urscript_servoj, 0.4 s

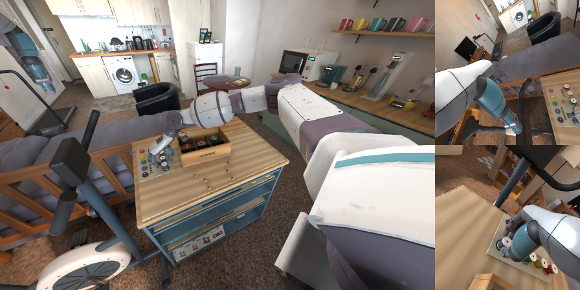R joints 111 56 -107 93 114 -40 -47, 741 -252 59, 3 -1 -100, 38 93 1, 31, tips 21 32 153, 33 83 155, 9 84 154. L joints 108 10 -46 83 40 -109 46, 832 -41 491, 0 0 -100, -100 0 0, 119, tips 22 14 152, 30 -130 154, 6 -130 154. Torso joints 470. Camera 180 -62 620, 52 -56 -64, -73 -68 0
servoj([1.9350, 0.9805, -1.8605, 1.6178, 1.9855, -0.6978, -0.8219]) # right
rq_move(189) # right
set_thumb([0.021, 0.032, 0.153]) # right
set_index([0.033, 0.083, 0.155]) # right
set_middle([0.009, 0.084, 0.154]) # right
servoj([1.8879, 0.1803, -0.8078, 1.4450, 0.7043, -1.9054, 0.8092]) # left
rq_move(0) # left
set_thumb([0.022, 0.014, 0.152]) # left
set_index([0.030, -0.130, 0.154]) # left
set_middle([0.006, -0.130, 0.154]) # left
set_torso([0.470])

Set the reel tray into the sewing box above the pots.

servoj([2.0223, 0.9729, -1.8881, 1.6225, 1.9596, -0.7090, -0.6781]) # right
rq_move(188) # right
servoj([1.8926, 0.1791, -0.8069, 1.4411, 0.7045, -1.9055, 0.8073]) # left
set_torso([0.469])
